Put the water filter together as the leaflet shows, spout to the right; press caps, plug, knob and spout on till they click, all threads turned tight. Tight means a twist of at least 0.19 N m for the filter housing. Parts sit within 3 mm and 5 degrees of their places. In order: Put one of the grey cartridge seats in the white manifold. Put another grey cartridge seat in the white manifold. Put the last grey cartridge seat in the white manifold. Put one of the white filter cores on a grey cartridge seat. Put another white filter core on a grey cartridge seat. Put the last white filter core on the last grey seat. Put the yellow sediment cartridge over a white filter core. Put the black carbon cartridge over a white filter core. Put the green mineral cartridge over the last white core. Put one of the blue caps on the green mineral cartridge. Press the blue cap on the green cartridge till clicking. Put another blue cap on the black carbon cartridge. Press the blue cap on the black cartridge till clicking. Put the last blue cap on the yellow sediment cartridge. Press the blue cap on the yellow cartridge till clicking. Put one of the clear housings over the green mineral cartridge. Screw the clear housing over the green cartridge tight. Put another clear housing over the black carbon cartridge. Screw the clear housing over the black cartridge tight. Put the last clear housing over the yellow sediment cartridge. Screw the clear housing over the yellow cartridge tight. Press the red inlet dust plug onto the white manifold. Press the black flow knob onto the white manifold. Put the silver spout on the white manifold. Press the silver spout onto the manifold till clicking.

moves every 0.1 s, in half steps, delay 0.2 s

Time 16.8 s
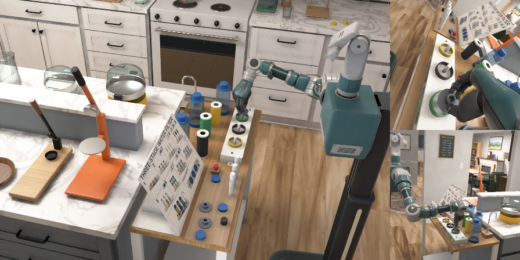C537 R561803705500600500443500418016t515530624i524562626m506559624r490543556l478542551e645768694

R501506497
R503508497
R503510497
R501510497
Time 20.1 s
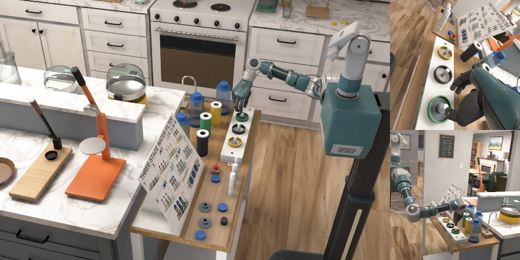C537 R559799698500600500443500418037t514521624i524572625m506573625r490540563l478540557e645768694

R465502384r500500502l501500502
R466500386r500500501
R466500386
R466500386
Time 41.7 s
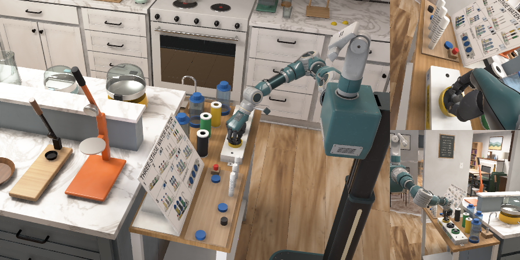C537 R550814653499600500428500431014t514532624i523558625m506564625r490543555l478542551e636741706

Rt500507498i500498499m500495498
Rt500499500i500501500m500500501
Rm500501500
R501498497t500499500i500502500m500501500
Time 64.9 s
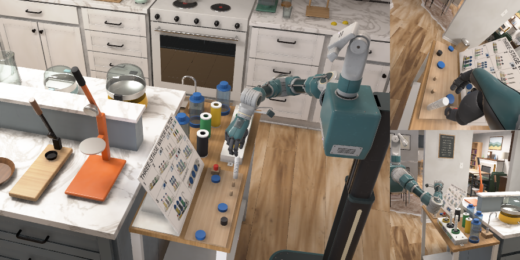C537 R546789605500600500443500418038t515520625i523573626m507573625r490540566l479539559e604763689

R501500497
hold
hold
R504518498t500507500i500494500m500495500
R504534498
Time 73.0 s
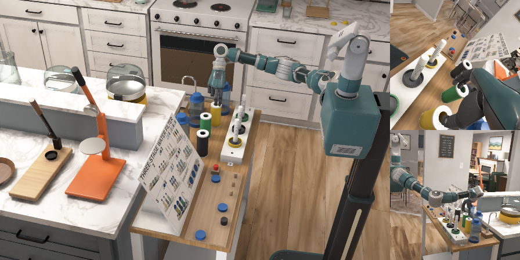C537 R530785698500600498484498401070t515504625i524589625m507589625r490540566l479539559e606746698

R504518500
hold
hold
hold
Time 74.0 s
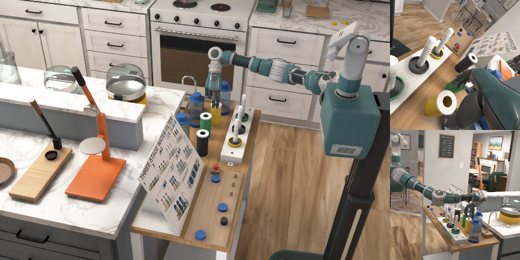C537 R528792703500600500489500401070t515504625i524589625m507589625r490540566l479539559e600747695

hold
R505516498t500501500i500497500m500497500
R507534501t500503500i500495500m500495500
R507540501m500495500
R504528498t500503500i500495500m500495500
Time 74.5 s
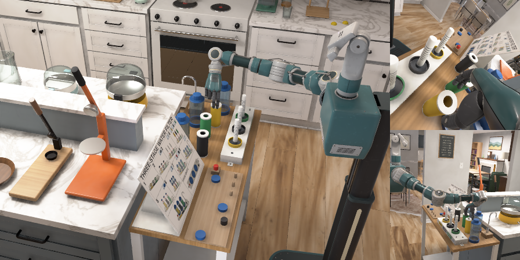C537 R528794703500600500489500401068t515505625i524588625m507587625r490540566l479539559e600747695

R503514497t500503500i500495500m500495500
Rt500503500i500495500m500495500
Rt500503500i500495500m500495500
Rt500504500i500495500m500495500
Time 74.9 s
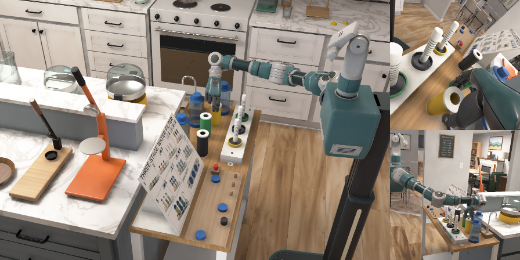C537 R528799704500600500489500401057t515509625i524581625m506581625r490540566l479539559e600749694

Rt500504500i500495500m500495500
Rt500504500i500495500m500495500
Rt500501500i500499500m500499500
Rt500509499i500497499m500496498r500500499l500500499
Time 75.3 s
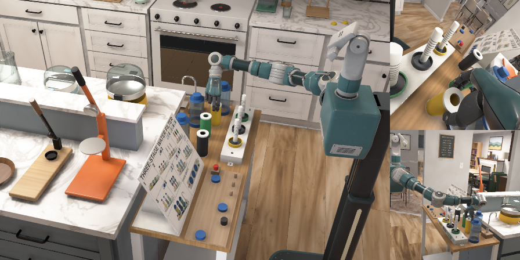C537 R528799704500600500489500401050t515511625i524576626m506576626r490540566l479539559e600749694

Rt501518498i499493499m500493498r500500497l500500498
Rt501523496i499490498m499490497l500500497
Rr500500497
Rt502523496i499487498m500487497r500500497l501501497
hold
R503490497r499500497l501501498
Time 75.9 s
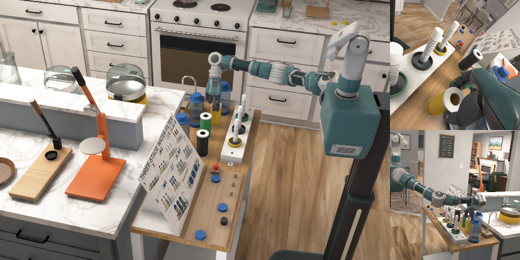C537 R528799704500600500489500401046t515514624i524575625m506575625r491540563l479539557e600749694

R503480497r499500497l500500498
R505458487500502500500
R512436473r500501498l500500498
R520416456500504500500e536480523
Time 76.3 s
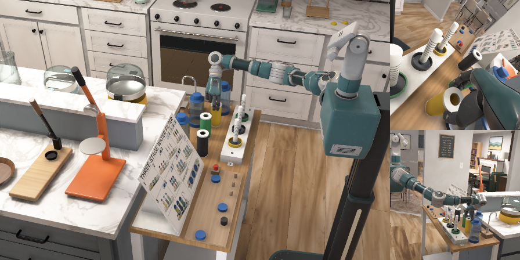C537 R528798704500600500489500401046t515513624i524575626m507575626r490540559l479540554e600749694

R527410442500504500500e542478525
R530406434500504500500r500501499l500501499e541476524
R531406430498504501500
R530408428498504501500
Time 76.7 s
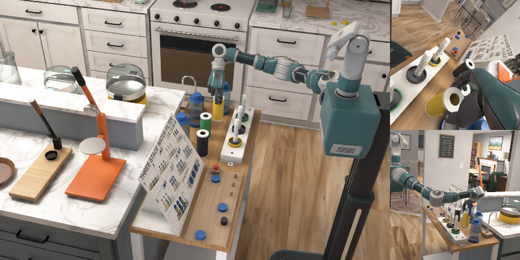C537 R531783696500600500487500401046t515513624i524575626m507575626r490541557l479540552e608745699

R530412424497506499500r500501499l500501499
R533418420
R537424414500504500500
R541434408500504500500
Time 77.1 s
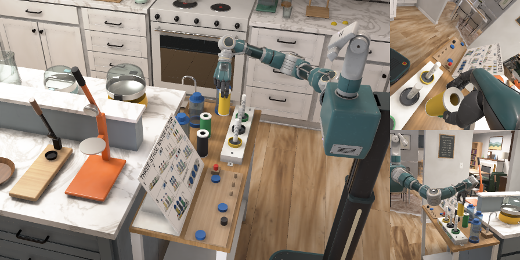C537 R537765682499600500484500401046t515513624i524575626m507575626r490542556l478541551e614741702

R541442404500506500500
R538458407
R532478418498504501500
R524500444
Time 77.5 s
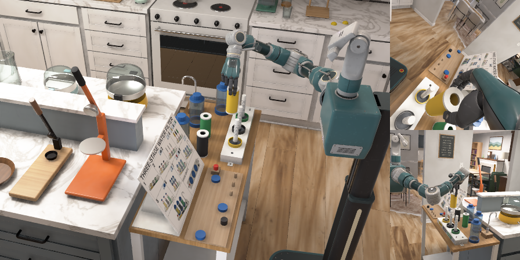C537 R545752665500600501481501402046t515513624i524575626m507575626r490543556l478542551e617738704

R514518472
R505520491
hold
R501502497
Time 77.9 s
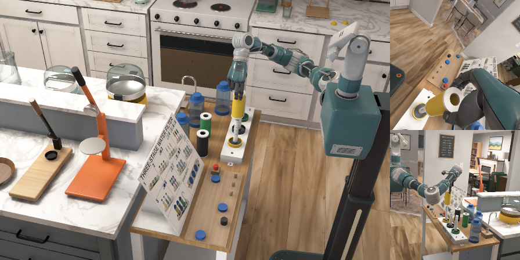C537 R549751653499600500479500402046t515513624i524575626m507575626r490543556l478542551e618739704

hold
hold
R503504497
R503510497
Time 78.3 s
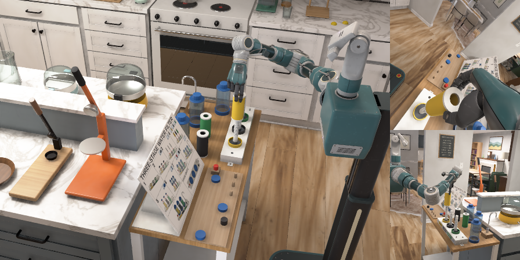C537 R549752653499600500479500402046t515513624i524575626m507575626r490543556l478542551e618739704

R503516497
R501520497e512498503
R501530497e515496504
R501540497e517502504
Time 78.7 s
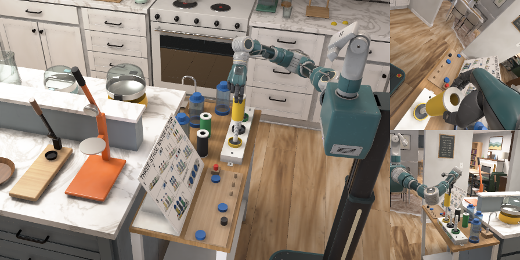C537 R549754653499600500479500402046t515513624i524575626m507575626r490543556l478542551e619739704

R502556499
R502568499
R503576497
R503574497500500500500
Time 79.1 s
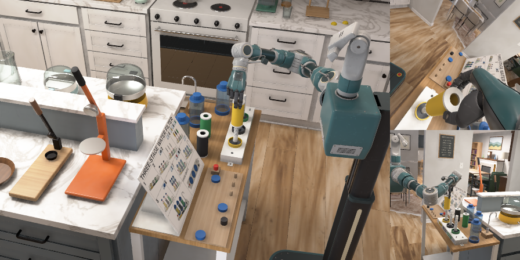C537 R549763653499600500479500402046t515513624i524575626m507575626r490543556l478542551e622740705

R501562497
R501548497
R501534497
R503524497
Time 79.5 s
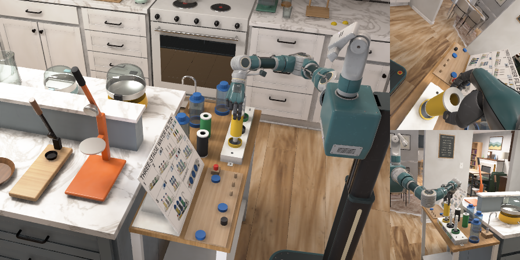C537 R549777653500600500479500402046t515513624i524575626m507575626r490543556l478542551e625743704

R501512497
hold
hold
hold
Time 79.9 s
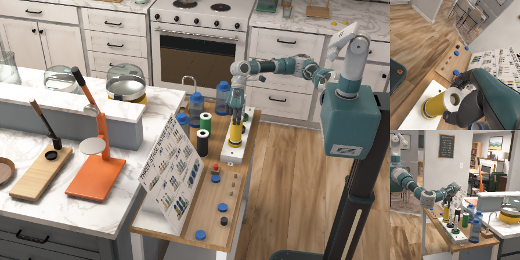C537 R549783653500600500479500402046t515513624i524575626m507575626r490543556l478542551e626744704

R503500497
R502502499
R502506499
R502506499
R501504497500508500500
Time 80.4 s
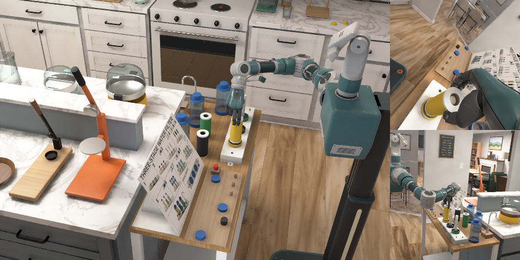C537 R549784653500600500479500402046t515513624i524575626m507575626r490543556l478542551e626744704

R501502497500520500500
R501502497500532500500
R504502498500538500500
R503500497500540500500
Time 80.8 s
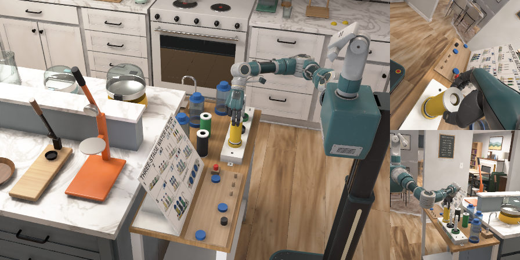C537 R549785653500600500474500404046t515513624i524575626m507575626r490543556l478542551e628744705

R501500497500540500500
R501500497500534500500
R501504497500526500500
R501506497500516500500
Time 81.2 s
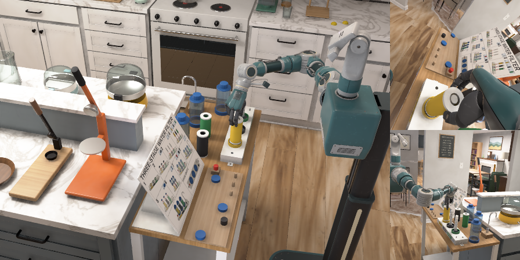C537 R549785653500600500449500414046t515513624i524575626m507575626r490543556l478542551e633739706

R501508497
R503508497
R503510497
hold
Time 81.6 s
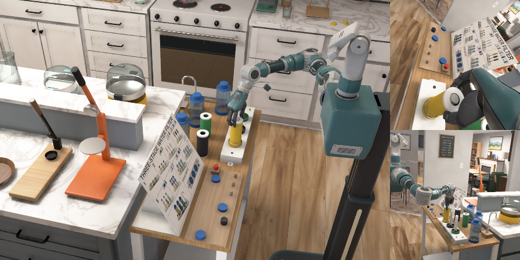C537 R549787653500600500438500422046t515513624i524575626m507575626r490543556l478542551e636737707

R502502499
hold
Rt503523496i498487497
hold
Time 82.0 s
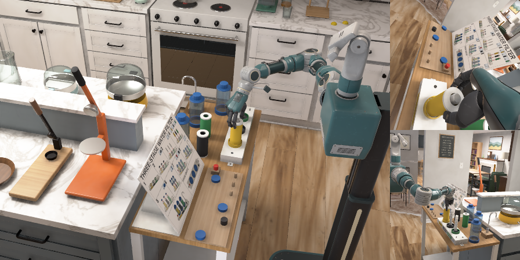C537 R549788653500600500438500421046t515513624i524575626m507575626r490543556l478542551e636737707

Rt502517497i498490498m500491497
Rt500506500i500497500m500497500
Rt499500500i501501500m500501500
Rt499500500i501502500m500502500
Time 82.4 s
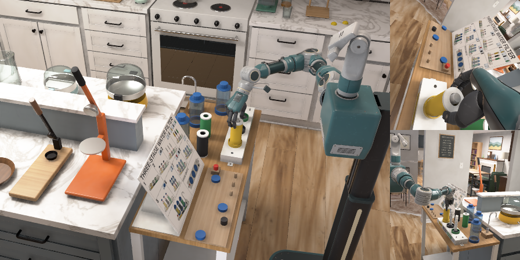C537 R549788654500600500438500421046t516513624i524574625m507574625r490543556l478542551e636737707

R501496497t499499500i500502500m500502500
R501486497t500498500i500502500m500502500
R501472497t500495500i500507500m500507500r500499502l500499501
R503456497t500491500i499512500m500512500r500497503
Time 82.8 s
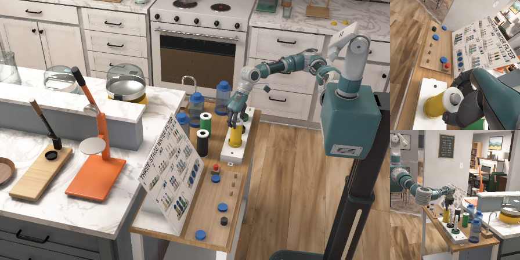C537 R549788654500600500438500421051t516511625i525577626m507577626r490543556l478542551e636737707

R498448495t500494500r500498506l500499504
R472458490t500498500l501497505
R441478484500498500500r500500503l501499506
R410504478500496500500r500500502e405564472
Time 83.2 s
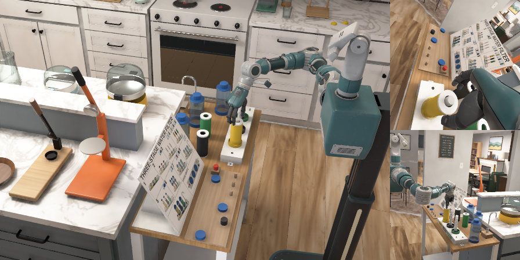C537 R549781654500600500438500421069t515504625i524588626m507587626r490540559l478541552e635736707

R395520474500494500500r500500502l500501503
R390528472503494501500r500500502l500500502
R391532471503494501500r500500502
R406536475r500500502
